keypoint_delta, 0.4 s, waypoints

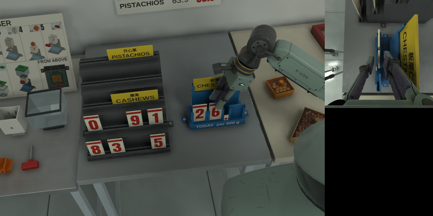R 135 817 679, -39 92 -4, -10 0 99, 24. Base. Camera 945, -4 78 62, 100 5 0

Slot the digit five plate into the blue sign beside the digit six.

R470444484500500501500500501
